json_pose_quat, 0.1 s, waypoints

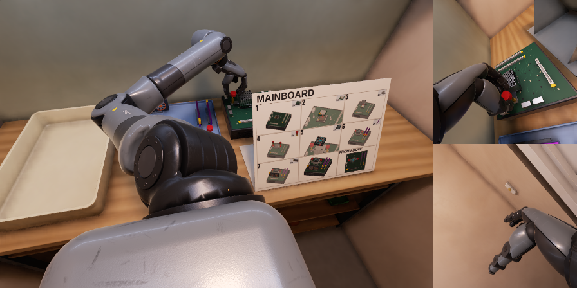R 513 -296 405, 79 61 -4, 61 -79 8, 96, tips 17 -13 122, 29 106 123, 6 107 125, -18 107 121. L 259 714 120, -1 0 -100, -98 -17 1, 27, tips 17 -24 123, 25 -67 124, 6 -69 124, -13 -40 58. Head 79 49. Camera 64 76 577, 13 64 -75, 98 -19 0
{"right": {"position": [0.513, -0.296, 0.405], "rotation": [0.199, -0.674, -0.259, -0.663], "gripper": 0.096, "thumb": [0.017, -0.013, 0.122], "index": [0.029, 0.106, 0.123], "middle": [0.006, 0.107, 0.125], "ring": [-0.018, 0.107, 0.121]}, "left": {"position": [0.259, 0.714, 0.120], "rotation": [0.004, 0.766, -0.643, -0.004], "gripper": 0.027, "thumb": [0.017, -0.024, 0.123], "index": [0.025, -0.067, 0.124], "middle": [0.006, -0.069, 0.124], "ring": [-0.013, -0.040, 0.058]}, "head": [1.377, 0.855]}

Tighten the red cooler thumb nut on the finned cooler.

{"right": {"position": [0.513, -0.295, 0.405], "rotation": [0.195, -0.675, -0.256, -0.663]}, "left": {"position": [0.258, 0.714, 0.119], "rotation": [0.001, 0.936, -0.353, -0.003], "gripper": 0.029, "index": [0.025, -0.069, 0.124], "ring": [-0.013, -0.039, 0.063]}, "head": [1.374, 0.856]}
